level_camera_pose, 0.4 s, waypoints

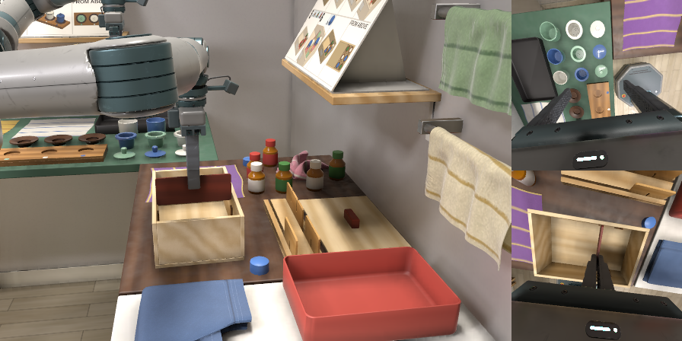R -129 402 1001, 0 100 0, 19 0 -98, 4. L -409 260 1554, 0 100 0, 19 0 -98, 128. Base. Camera 532, 0 35 94, 100 0 0
R468600500500600500519500402004 L398565639500600500519500402128 B500500500

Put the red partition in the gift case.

R468603500499600500519500402006 B500501500
